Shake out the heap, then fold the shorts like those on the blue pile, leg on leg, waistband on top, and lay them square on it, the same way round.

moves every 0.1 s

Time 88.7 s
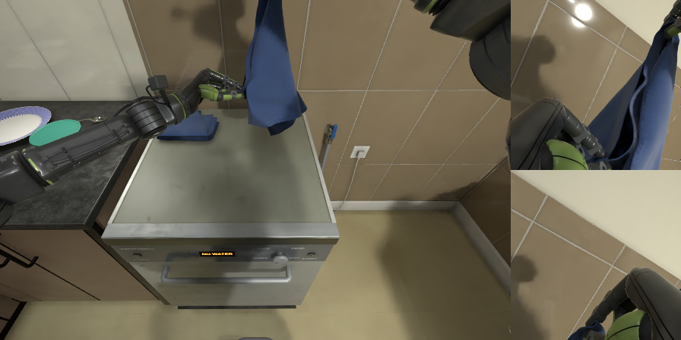C546 R504516390499578563520438576000t514538623i517552624m507545563r490543556l478542551e562517300 L487568378595526517505541409000t515463626i517448626m506457575r490460566l479461560e393569291 E500546

Lt501489496i501509497m500500499r500500499l500500499
L502499499t503475489i504524489m500500497r500500497l501500497
Lt505463480i508536479
Lt506459478i509538476m500500497r500500497l501499497
Lm500500497r500500497l501500497
Li508537476m500500497r500500497l501500498
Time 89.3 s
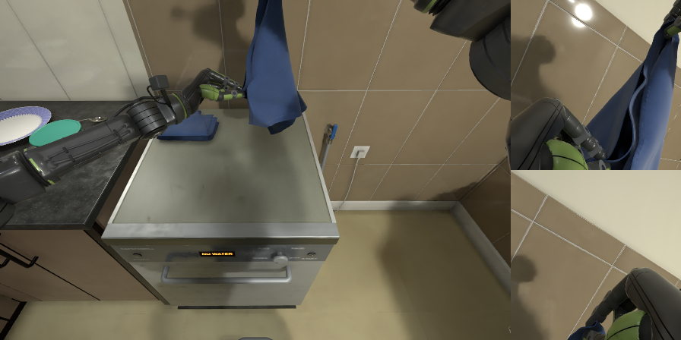C546 R504516390499578563520438576000t514538623i517552624m507545563r490543556l478542551e562517300 L488568379595526517505541409000t514462625i517450625m506457571r490460562l479461556e394569291 E500546

Lm500500497r500500497l500500498
Lm500500497r500500497l500500498
Lm500500497l500500498
Lm500500497r500499498l500499498
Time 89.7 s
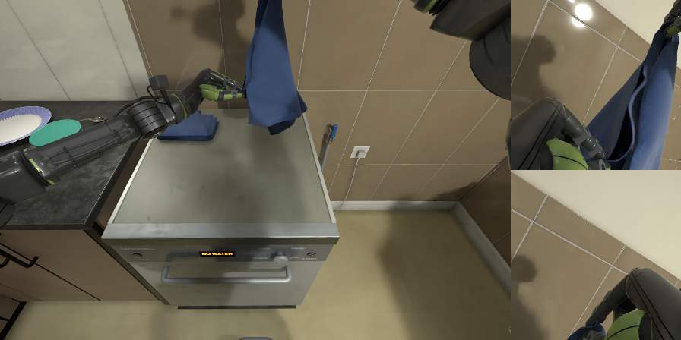C546 R504516390499578563520438576000t514538623i517552624m507545563r490543556l478542551e562517300 L488568379595526517505541409000t515462625i517450625m506456567r490460559l479461553e394569291 E500546

Lm500500497
Lm500499498r500499499l500499499
R503499498500499500500 L500497498500500501500m500499498r499499499l500499499
R504499497 L499495497500499502500m500499499
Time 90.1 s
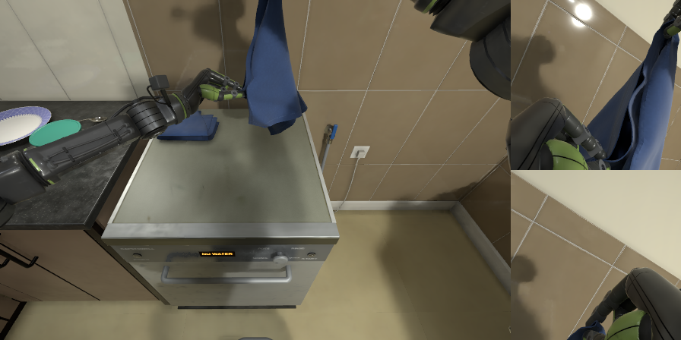C546 R504516390498578563519438576000t514538623i517552624m507545563r490543556l478542551e562517300 L488568378595527517505541409000t515462625i517450625m506456563r490459557l478459552e394568291 E500546

R506498496499498501500 L498493497501498504500r500499499l500499499
R508498495499497501500 L496492496501498506500r500499499
R510499494499496501500 L494490496501498507500r500498499
R511499493499496502500 L493488495501497508500
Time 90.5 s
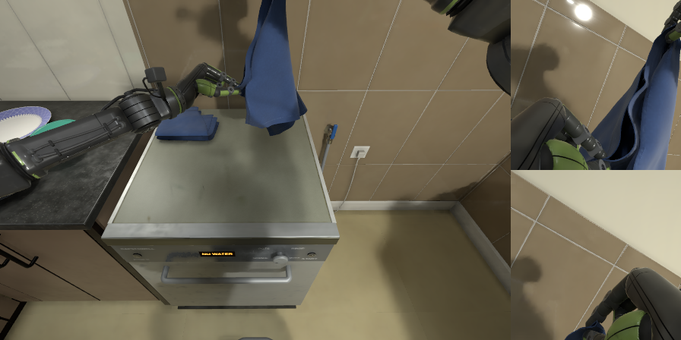C546 R506516389495578562517440578000t514538623i517552624m507545563r490543556l478542551e567517299 L485565378592533520505543410000t515462625i517450625m506455563r490458556l478458551e391563290 E500546

R513499493499496502500 L492486495502496510500
R514500492499495502500 L491483495502496511500
R515501491499494502500 L490481495502496512500
R516501491499494502500e523503494 L489480495502496512500
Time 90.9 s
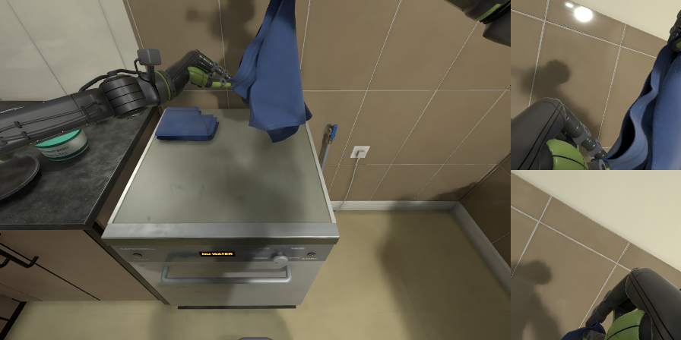C546 R511517386488579560513441580000t514538623i517552624m507545563r490543556l478542551e576519298 L481559376584546527503546411000t515462625i517450625m506455563r490457556l478458551e388550288 E500546

R516502491499494502500 L489479495502496512500
R515503491498494501500 L489479495501496512500e503454490
R513506491498494501500 L490478495501496512500e506452488
R512506490499494502500 L492477496502496512500e510453488
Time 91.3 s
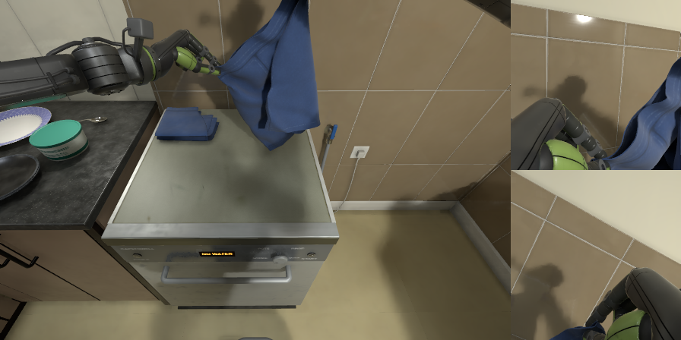C546 R517519383482580557507443582000t514538623i517552624m507545563r490543556l478542551e585522295 L475552375573559533501548412000t515462625i517450625m506455563r490457556l478458551e388532283 E500546

R512507490499494502500 L493476496502496512500e513454487
R511507490498494502500 L494476496502495512500e517454486
R509507490498494502500 L495475496502495512500e519458486
R508507490499495502500 L496475497502496511500e521462486
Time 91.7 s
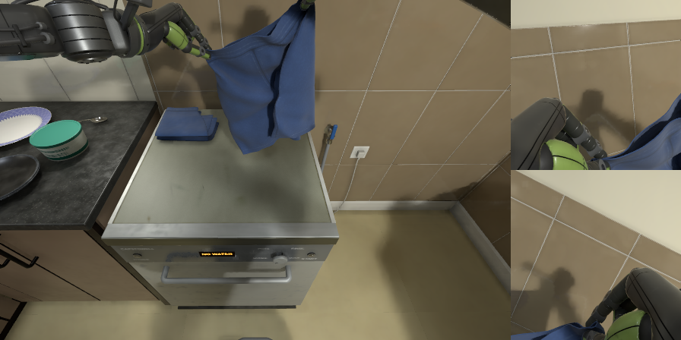C546 R521522379475580554502445583000t514538623i517552624m507545563r490543556l478542551e593525292 L472544374562569539499550414000t515462625i517450625m506455563r490457556l478458551e393513276 E500546

R506507490499495502500 L498476497502496511500e521467487
R504506491498494502500 L499477496502496512500e520472489
R504505492498494501500 L500480496502496511500e515480492
R503504492499495501500 L500483496502496509500e510489495
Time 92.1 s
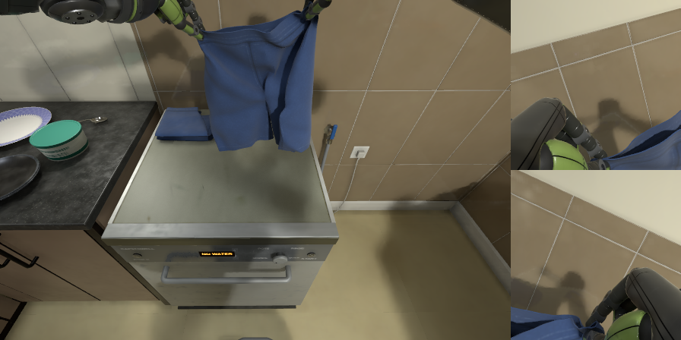C546 R523526376469581550496446584000t514538623i517552624m507545563r490543556l478542551e599529290 L470534374547576544495552415000t514462625i517450625m506455563r490457556l478458551e400501271 E500546

R501503493499497501500 L500486497501497508500e506494498
R500503495499497501500 L500488497501498507500e505496499
R500501496 L500491498501498505500e503498501
R501501497500498500500 L501494498e501501502
